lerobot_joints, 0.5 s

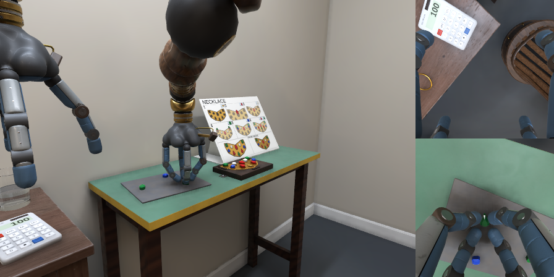R joints -48 47 92 76 -49 -79 -98, 687 -222 32, 0 -1 -100, 43 90 -1, 22, tips 0 -21 179, 21 0 179, 0 21 179, -21 0 179. L joints 72 50 -105 130 49 -105 148, 469 220 223, 0 0 -100, 0 -100 0, 195, tips 0 110 179, 110 0 179, 0 -110 179, -110 0 179. Torso joints 527. Camera -3 240 323, 76 -62 -20, -63 -78 0
{"right_j1.pos": -47.7, "right_j2.pos": 47.4, "right_j3.pos": 92.1, "right_j4.pos": 76.3, "right_j5.pos": -48.6, "right_j6.pos": -78.8, "right_j7.pos": -98.0, "right_grip.pos": 12, "right_thumb_x.pos": 0.0, "right_thumb_y.pos": -20.9, "right_thumb_z.pos": 179.3, "right_index_x.pos": 20.6, "right_index_y.pos": -0.1, "right_index_z.pos": 179.2, "right_middle_x.pos": -0.2, "right_middle_y.pos": 21.1, "right_middle_z.pos": 179.2, "right_ring_x.pos": -21.2, "right_ring_y.pos": 0.0, "right_ring_z.pos": 179.3, "left_j1.pos": 71.8, "left_j2.pos": 49.6, "left_j3.pos": -105.2, "left_j4.pos": 129.6, "left_j5.pos": 49.5, "left_j6.pos": -105.0, "left_j7.pos": 147.9, "left_grip.pos": 100, "left_thumb_x.pos": 0.0, "left_thumb_y.pos": 109.7, "left_thumb_z.pos": 178.8, "left_index_x.pos": 109.8, "left_index_y.pos": 0.0, "left_index_z.pos": 178.8, "left_middle_x.pos": 0.0, "left_middle_y.pos": -109.8, "left_middle_z.pos": 178.8, "left_ring_x.pos": -109.8, "left_ring_y.pos": 0.0, "left_ring_z.pos": 178.8, "t1.pos": 526.7}

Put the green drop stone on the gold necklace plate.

{"right_j1.pos": -47.0, "right_j2.pos": 47.4, "right_j3.pos": 92.7, "right_j4.pos": 74.6, "right_j5.pos": -48.9, "right_j6.pos": -77.3, "right_j7.pos": -97.7, "right_grip.pos": 12, "right_thumb_x.pos": 0.0, "right_thumb_y.pos": -21.4, "right_thumb_z.pos": 179.2, "right_index_x.pos": 20.8, "right_index_y.pos": 0.0, "right_index_z.pos": 179.3, "right_middle_x.pos": -0.2, "right_middle_y.pos": 21.5, "right_middle_z.pos": 179.1, "right_ring_x.pos": -21.1, "right_ring_y.pos": -0.2, "right_ring_z.pos": 178.2, "left_j1.pos": 71.7, "left_j2.pos": 49.6, "left_j3.pos": -105.1, "left_j4.pos": 129.5, "left_j5.pos": 49.5, "left_j6.pos": -105.0, "left_j7.pos": 147.9, "left_grip.pos": 100, "left_thumb_x.pos": 0.0, "left_thumb_y.pos": 109.7, "left_thumb_z.pos": 178.8, "left_index_x.pos": 109.8, "left_index_y.pos": 0.0, "left_index_z.pos": 178.8, "left_middle_x.pos": 0.0, "left_middle_y.pos": -109.8, "left_middle_z.pos": 178.8, "left_ring_x.pos": -109.8, "left_ring_y.pos": 0.0, "left_ring_z.pos": 178.8, "t1.pos": 526.4}
